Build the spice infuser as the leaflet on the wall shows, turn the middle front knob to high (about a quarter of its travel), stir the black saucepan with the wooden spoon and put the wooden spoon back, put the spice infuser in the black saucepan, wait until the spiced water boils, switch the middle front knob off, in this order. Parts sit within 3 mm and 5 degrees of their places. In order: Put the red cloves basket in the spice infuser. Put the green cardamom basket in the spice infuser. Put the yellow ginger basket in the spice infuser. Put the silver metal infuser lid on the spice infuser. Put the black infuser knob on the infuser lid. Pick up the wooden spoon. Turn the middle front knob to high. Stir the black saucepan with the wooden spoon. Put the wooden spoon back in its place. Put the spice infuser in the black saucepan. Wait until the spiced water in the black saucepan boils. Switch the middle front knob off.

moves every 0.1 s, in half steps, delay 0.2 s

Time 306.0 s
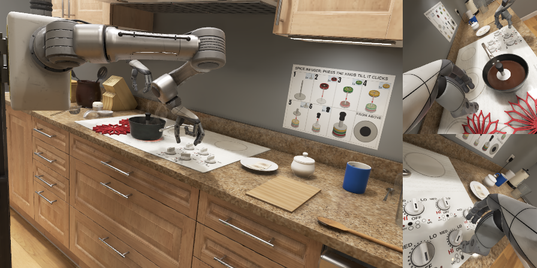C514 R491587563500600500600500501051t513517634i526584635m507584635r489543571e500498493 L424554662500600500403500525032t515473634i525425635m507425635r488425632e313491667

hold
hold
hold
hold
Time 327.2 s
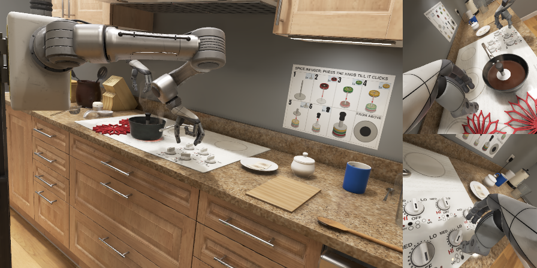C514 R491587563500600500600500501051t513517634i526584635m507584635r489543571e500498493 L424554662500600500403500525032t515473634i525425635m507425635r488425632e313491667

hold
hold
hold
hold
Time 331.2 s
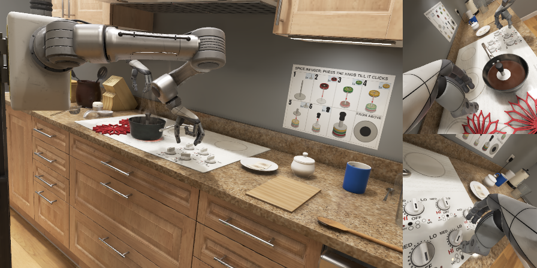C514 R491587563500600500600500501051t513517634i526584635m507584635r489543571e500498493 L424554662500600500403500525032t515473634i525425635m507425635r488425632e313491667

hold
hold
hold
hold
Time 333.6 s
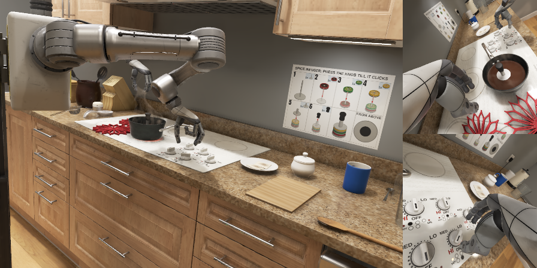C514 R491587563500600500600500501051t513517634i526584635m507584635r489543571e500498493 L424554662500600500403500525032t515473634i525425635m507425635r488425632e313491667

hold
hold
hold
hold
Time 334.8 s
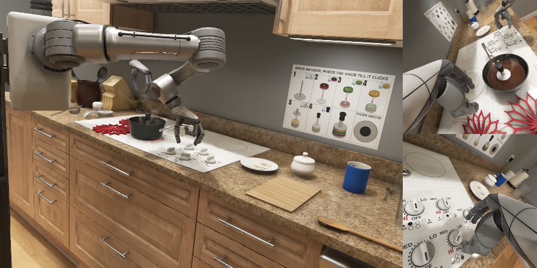C514 R491587563500600500600500501051t513517634i526584635m507584635r489543571e500498493 L424554662500600500403500525032t515473634i525425635m507425635r488425632e313491667

hold
hold
hold
hold
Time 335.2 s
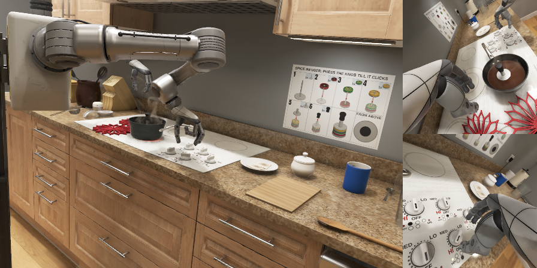C514 R491587563500600500600500501051t513517634i526584635m507584635r489543571e500498493 L424554662500600500403500525032t515473634i525425635m507425635r488425632e313491667

hold
hold
hold
hold
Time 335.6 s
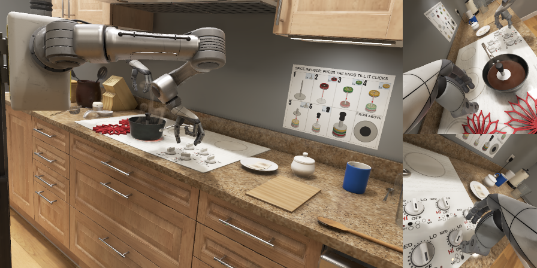C514 R491587563500600500600500501051t513517634i526584635m507584635r489543571e500498493 L424554662500600500403500525032t515473634i525425635m507425635r488425632e313491667

hold
hold
hold
hold
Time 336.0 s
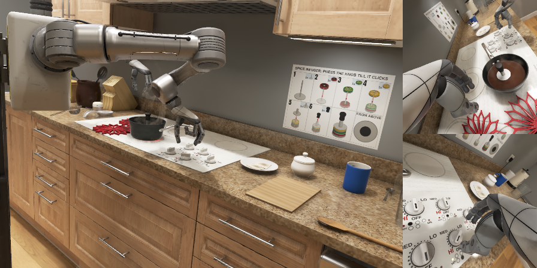C514 R491587563500600500600500501051t513517634i526584635m507584635r489543571e500498493 L424554662500600500403500525032t515473634i525425635m507425635r488425632e313491667

hold
hold
hold
hold
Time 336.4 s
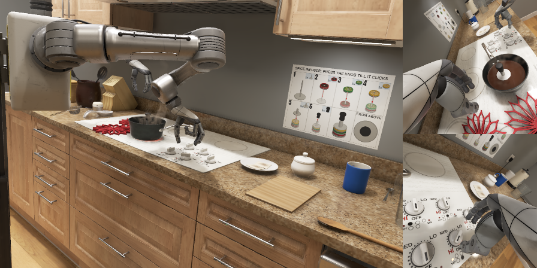C514 R491587563500600500600500501051t513517634i526584635m507584635r489543571e500498493 L424554662500600500403500525032t515473634i525425635m507425635r488425632e313491667

hold
hold
hold
hold
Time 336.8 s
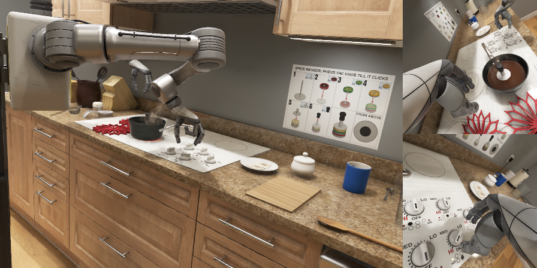C514 R491587563500600500600500501051t513517634i526584635m507584635r489543571e500498493 L424554662500600500403500525032t515473634i525425635m507425635r488425632e313491667

hold
hold
hold
hold
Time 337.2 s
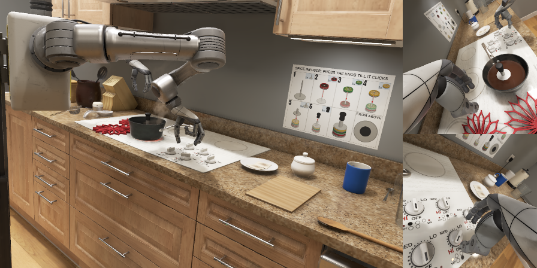C514 R491587563500600500600500501051t513517634i526584635m507584635r489543571e500498493 L424554662500600500403500525032t515473634i525425635m507425635r488425632e313491667

hold
hold
hold
hold
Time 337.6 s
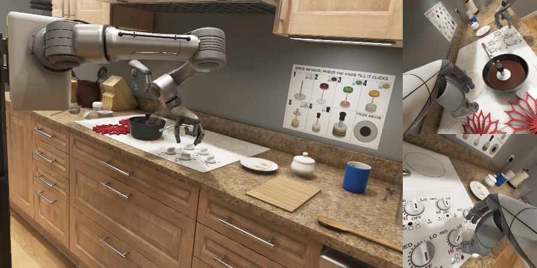C514 R491587563500600500600500501051t513517634i526584635m507584635r489543571e500498493 L424554662500600500403500525032t515473634i525425635m507425635r488425632e313491667

hold
hold
hold
hold
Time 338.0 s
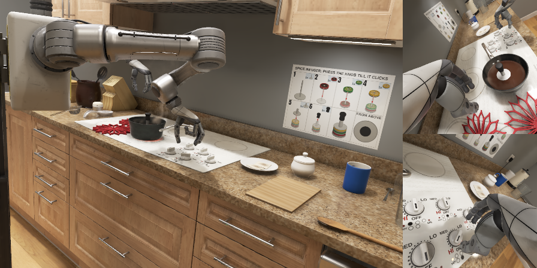C514 R491587563500600500600500501051t513517634i526584635m507584635r489543571e500498493 L424554662500600500403500525032t515473634i525425635m507425635r488425632e313491667

hold
hold
hold
hold
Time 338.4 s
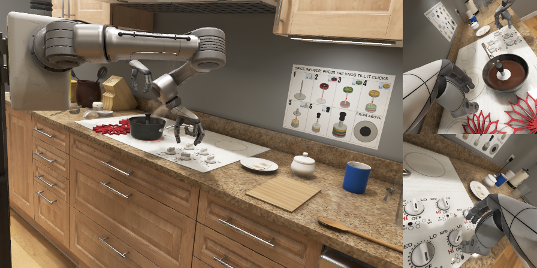C514 R491587563500600500600500501051t513517634i526584635m507584635r489543571e500498493 L424554662500600500403500525032t515473634i525425635m507425635r488425632e313491667

hold
hold
hold
hold
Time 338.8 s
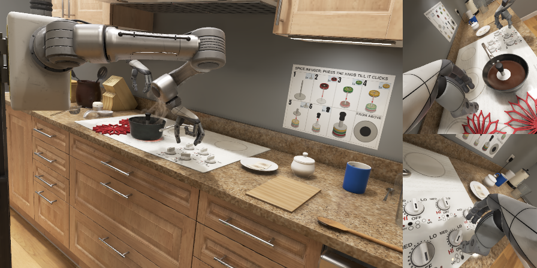C514 R491587563500600500600500501051t513517634i526584635m507584635r489543571e500498493 L424554662500600500403500525032t515473634i525425635m507425635r488425632e313491667

hold
hold
hold
hold
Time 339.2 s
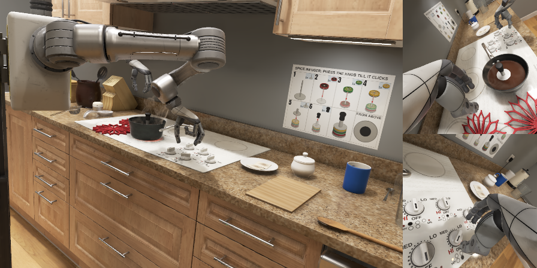C514 R491587563500600500600500501051t513517634i526584635m507584635r489543571e500498493 L424554662500600500403500525032t515473634i525425635m507425635r488425632e313491667

hold
hold
hold
hold
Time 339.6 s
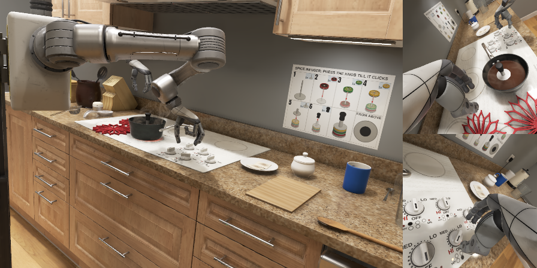C514 R491587563500600500600500501051t513517634i526584635m507584635r489543571e500498493 L424554662500600500403500525032t515473634i525425635m507425635r488425632e313491667

hold
hold
hold
hold
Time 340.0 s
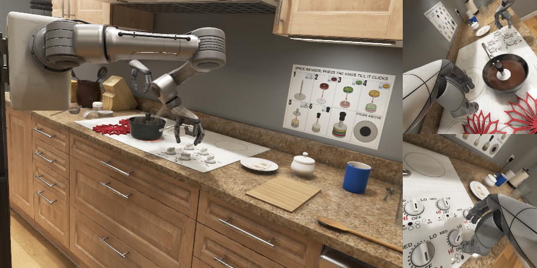C514 R491587563500600500600500501051t513517634i526584635m507584635r489543571e500498493 L424554662500600500403500525032t515473634i525425635m507425635r488425632e313491667

hold
hold
hold
hold
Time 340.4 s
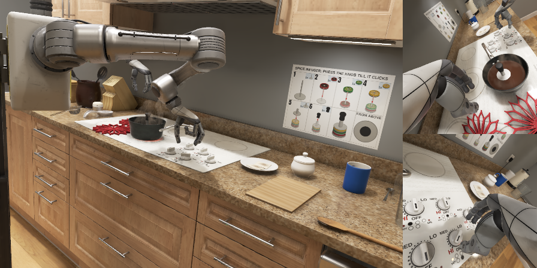C514 R491587563500600500600500501051t513517634i526584635m507584635r489543571e500498493 L424554662500600500403500525032t515473634i525425635m507425635r488425632e313491667

hold
hold
hold
hold
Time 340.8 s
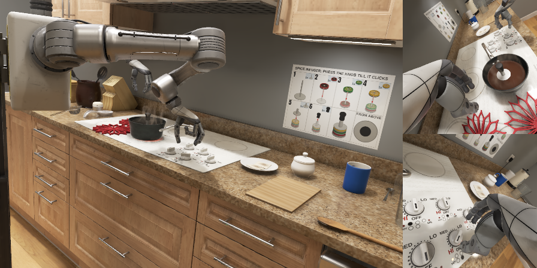C514 R491587563500600500600500501051t513517634i526584635m507584635r489543571e500498493 L424554662500600500403500525032t515473634i525425635m507425635r488425632e313491667

hold
hold
hold
hold
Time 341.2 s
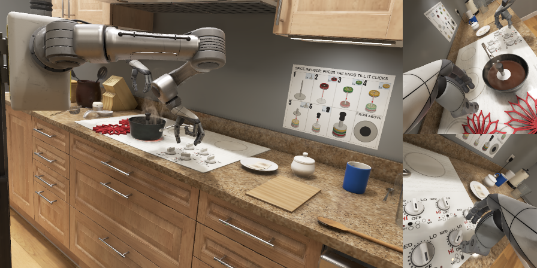C514 R491587563500600500600500501051t513517634i526584635m507584635r489543571e500498493 L424554662500600500403500525032t515473634i525425635m507425635r488425632e313491667

hold
hold
hold
hold
